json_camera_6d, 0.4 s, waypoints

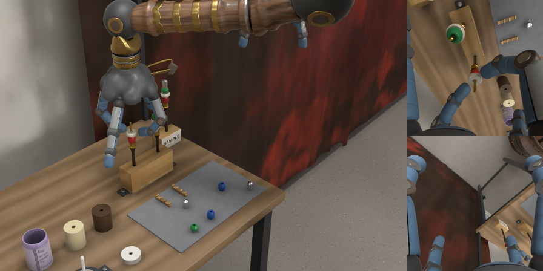R 184 -287 1488, 0 84 55, -73 37 -57, 195, tips 0 -110 179, 109 0 179, 0 109 179, -109 0 179. L -168 -6 1284, -1 84 55, 96 15 -23, 29, tips 0 25 163, 129 0 171, 0 -24 162, -133 0 168. Camera 852, 0 -84 -55
{"right": {"position": [0.184, -0.287, 1.488], "rotation": [0.684, 0.400, -0.610, -0.730, 0.373, -0.573], "gripper": 0.195, "thumb": [0.000, -0.110, 0.179], "index": [0.109, 0.000, 0.179], "middle": [0.000, 0.109, 0.179], "ring": [-0.109, 0.000, 0.179]}, "left": {"position": [-0.168, -0.006, 1.284], "rotation": [0.273, -0.525, 0.806, 0.962, 0.155, -0.226], "gripper": 0.029, "thumb": [0.000, 0.025, 0.163], "index": [0.129, 0.000, 0.171], "middle": [0.000, -0.024, 0.162], "ring": [-0.133, 0.000, 0.168]}}

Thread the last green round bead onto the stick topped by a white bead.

{"right": {"position": [0.184, -0.287, 1.488], "rotation": [0.684, 0.401, -0.610, -0.730, 0.373, -0.573], "gripper": 0.195, "thumb": [0.000, -0.110, 0.179], "index": [0.109, 0.000, 0.179], "middle": [0.000, 0.109, 0.179], "ring": [-0.109, 0.000, 0.179]}, "left": {"position": [-0.169, -0.014, 1.279], "rotation": [0.273, -0.525, 0.806, 0.962, 0.155, -0.226], "gripper": 0.033, "thumb": [0.000, 0.027, 0.163], "index": [0.145, 0.000, 0.158], "middle": [0.000, -0.026, 0.163], "ring": [-0.145, 0.000, 0.159]}}
